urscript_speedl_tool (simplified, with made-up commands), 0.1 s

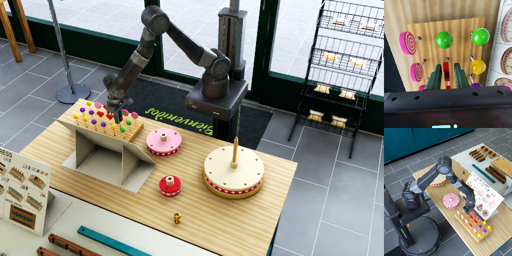R -381 1251 1520, 0 100 0, -39 0 -92, 25. Base. Camera 1346, -1 65 76, 100 1 0

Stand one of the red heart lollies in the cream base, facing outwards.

speedl(in_tool([0.000, 0.000, 0.000, -0.02, -0.02, 0.00]), a=5)
rq_move(255)
set_base([0.000, 0.000, 0.00])
